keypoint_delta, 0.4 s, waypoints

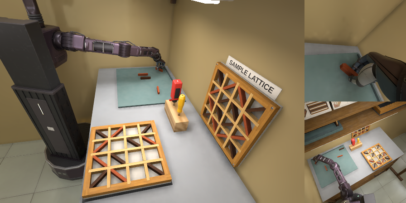R 89 589 1229, 0 100 0, 66 0 75, 8, tips 13 29 104, 20 50 105, 6 50 105, -8 34 52, -17 33 47. Base. Camera 614, 3 61 79, 100 -5 0

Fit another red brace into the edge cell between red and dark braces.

R500486500505500506494500494t500506498i499498499m500497499r500500497l500500497
